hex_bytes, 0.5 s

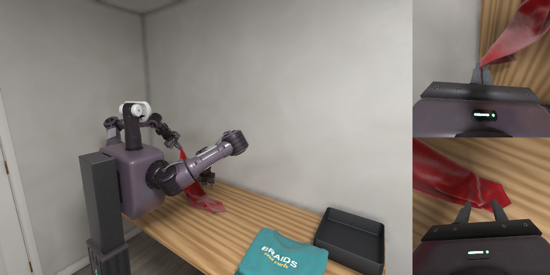R 1 612 1212, 8 86 50, 98 3 -20, 49. L -183 422 1412, 45 73 51, -49 68 -54, 3. Base. Camera 779, 0 24 97, 100 0 0

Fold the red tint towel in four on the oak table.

8417FE820991A116698E180347159B92F8007FBFFF800800800
